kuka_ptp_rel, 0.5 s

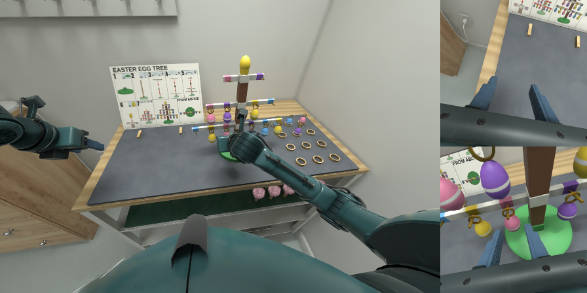R joints 34 24 -47 123 2 -90 51, 512 -102 977, 82 3 -58, 3 -100 -1, 38. L joints 68 78 -63 122 65 -72 45, 478 339 1026, 57 0 -82, -1 -100 0, 56. Torso joints 408. Base. Camera 110 -12 1340, 71 -10 -70, -14 -99 0

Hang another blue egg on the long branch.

R: PTP_REL {A1 5.27, A2 4.19, A3 8.95, A4 10.66, A5 12.76, A6 -12.22, A7 -3.83}
L: PTP_REL {A1 -0.13, A2 0.06, A3 -0.08, A4 0.06, A5 -0.14, A6 0.19, A7 0.07}
SET_torso({t1 1.2})
